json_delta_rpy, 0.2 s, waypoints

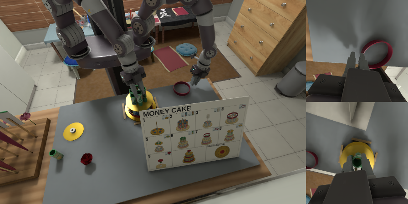R 415 89 194, 29 11 -95, 38 -93 1, 26. L 304 438 56, 1 -19 -98, 4 -98 19, 13. Base. Camera 868 65 725, -58 11 -81, 23 97 -3

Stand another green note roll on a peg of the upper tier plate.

{"right": {"position": {"x": -0.7, "y": -0.8, "z": -23.4}, "rotation": {"roll": 0.1, "pitch": -0.1, "yaw": 0.0}, "grip": 0.26}, "left": {"position": {"x": -0.1, "y": 0.0, "z": 0.0}}}
